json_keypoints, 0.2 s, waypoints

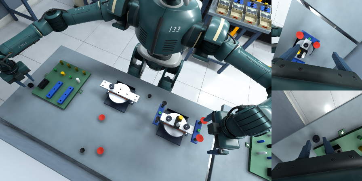R 509 -573 42, -1 0 -100, -97 25 1, 40. L 407 346 216, -1 1 -100, 94 33 -1, 110. Base. Camera 629 108 757, -44 -15 -89, -43 90 6
{"right": {"points": [510.4, -572.7, 162.5, 537.9, -580.3, 42.1, 479.5, -565.0, 42.9]}, "left": {"points": [408.5, 345.0, 335.9, 468.5, 367.4, 215.4, 346.0, 323.9, 216.4]}, "base": [0.0, 0.0, 0.000]}

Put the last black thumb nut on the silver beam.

{"right": {"points": [511.7, -572.1, 156.5, 539.2, -579.7, 36.1, 480.8, -564.5, 36.9]}, "left": {"points": [408.6, 345.0, 335.9, 468.6, 367.4, 215.4, 346.1, 323.9, 216.4]}}
